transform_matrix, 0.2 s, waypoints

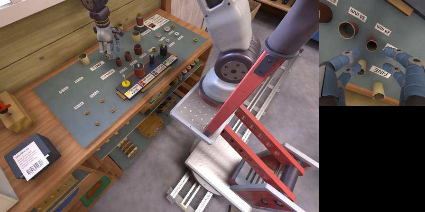R 810 157 914, 0 0 -100, -49 87 0, 44, tips 19 -30 146, 18 30 146, -18 31 146, -18 -31 146. Base. Camera 228 465 1444, 32 -38 -87, -75 -66 1
matrix: -0.873 -0.487 -0.003 0.810 -0.487 0.873 0.002 0.157 0.002 0.004 -1.000 0.914; gripper: 0.044; thumb: 0.019 -0.030 0.146; index: 0.018 0.030 0.146; middle: -0.018 0.031 0.146; ring: -0.018 -0.031 0.146
base: 0.000 0.000 0.000

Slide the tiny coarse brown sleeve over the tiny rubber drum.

matrix: -0.874 -0.486 -0.002 0.810 -0.486 0.874 0.002 0.157 0.001 0.003 -1.000 0.911; gripper: 0.045; ring: -0.018 -0.030 0.146
